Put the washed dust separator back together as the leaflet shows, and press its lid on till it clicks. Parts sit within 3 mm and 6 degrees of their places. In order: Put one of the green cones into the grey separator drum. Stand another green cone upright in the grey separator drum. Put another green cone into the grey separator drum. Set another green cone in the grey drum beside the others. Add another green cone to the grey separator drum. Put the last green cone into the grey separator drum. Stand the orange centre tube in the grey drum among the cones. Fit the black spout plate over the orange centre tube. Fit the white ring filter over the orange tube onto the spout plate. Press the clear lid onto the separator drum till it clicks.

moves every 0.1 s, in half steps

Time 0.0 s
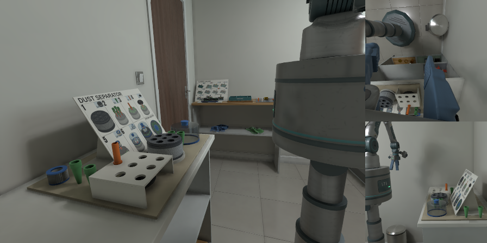C514 R554514294500600500437500422090e580370340

R501498502
E508500
E530501
E562502
E596504
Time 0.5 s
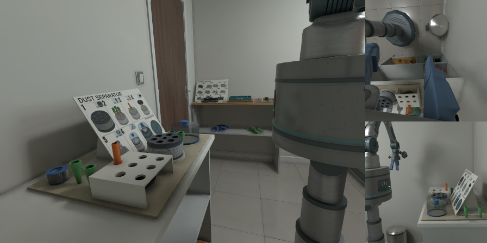C514 R553514294500600500437500422090e580370339

E624505
E642505
E649505
E644505
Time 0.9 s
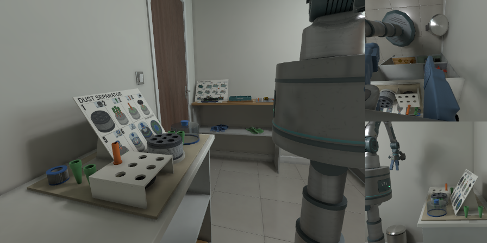C514 R553514294500600500437500422090e580370339

E626505
E598504
E562502
hold
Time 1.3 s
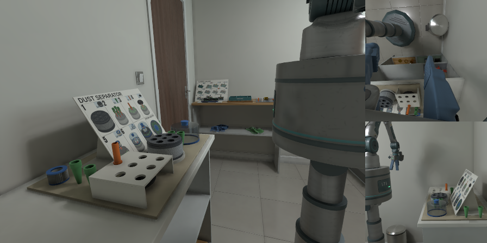C514 R554514294500600500437500422090e580370339

hold
hold
hold
hold
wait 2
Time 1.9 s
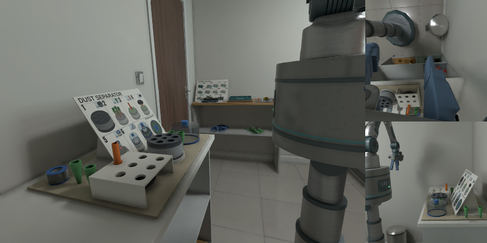C514 R553514294500600500437500422090e580370339

B506496500
B518489500
B532481500
B540475499
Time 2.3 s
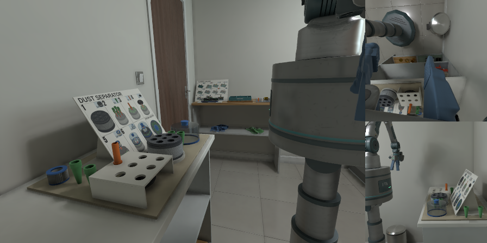C514 R551514301500600500437500422090e577370347

B541474499
B535479500
B522487500
hold
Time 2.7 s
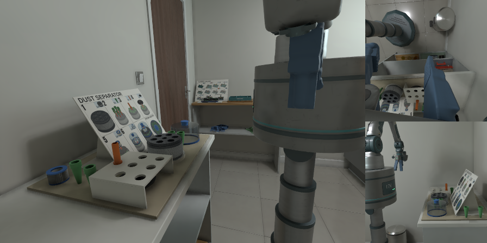C514 R545514319500600499437500422090e571370363

hold
hold
hold
hold
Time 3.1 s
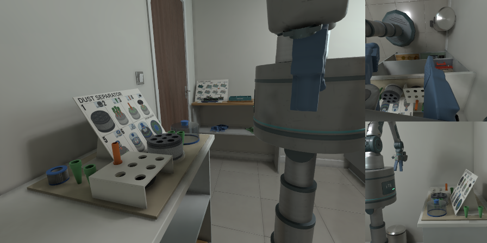C514 R545514317500600500437500422090e571370363

hold
hold
hold
hold
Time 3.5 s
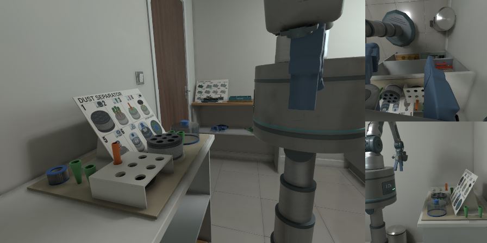C514 R545514318500600500437500422090e571370363

R498498501
R493500498497498500500
R486502493494494499500
R480502488490492500500
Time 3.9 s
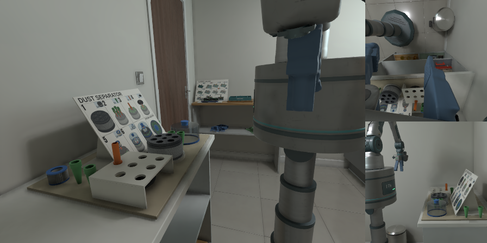C514 R543515317500600498439499421090e570371363

R472504484488490501500
R462506483487488502500
R454506481486486505500
R443504481483484507500
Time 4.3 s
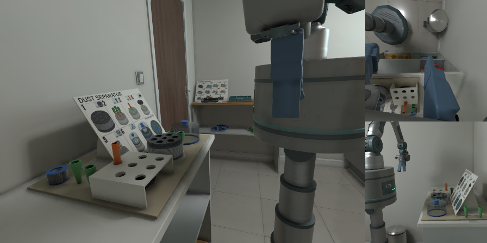C514 R536516313499599489446490417090e566373363

R433504481483482511500
R422506486483482515500
R413506491485482518500
R402504498487482522500
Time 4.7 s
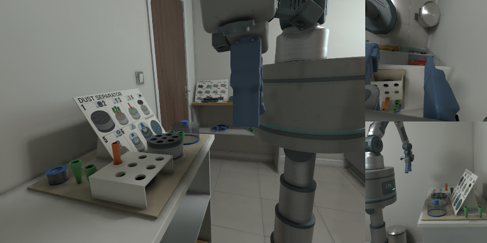C514 R519518309492597477459476412090e558376365

R394502505488484526500
R389502515493484529500
R384502528497484531500
R385502540501486533500
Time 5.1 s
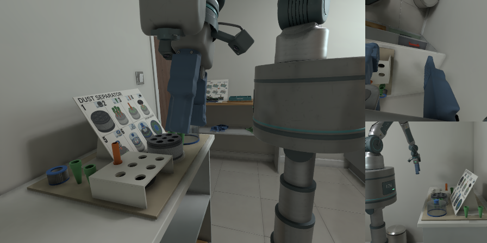C514 R495519312477592470475464410090e549380368

R385502553507488534500
R390504563512488532500
R395504571515490531500
R404506578520492528500
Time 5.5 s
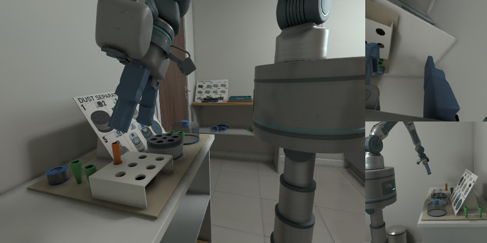C514 R471520324459587473491467406090e540384372

R415504584524494525500
R426506587525496521500
R436504583524496518500
R447504577522496515500
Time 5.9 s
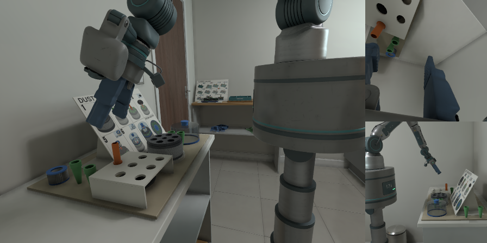C514 R453521341447584485499482402090e533388377

R458504570522498511500
R467502561519498508500
R475502552516500505500
R483502539512500504500
